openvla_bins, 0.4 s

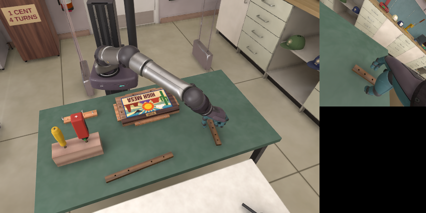R 238 80 984, 2 68 73, 98 -16 12, 58, tips 15 10 125, 24 83 126, 7 83 125, -10 40 66, -22 40 59. Base. Camera 1675, 0 -69 -73

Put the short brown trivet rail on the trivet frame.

130 131 130 128 129 128 154 128 128 128 128 128 128 128 128 128 128 128 128 128 128 128 128 128 128
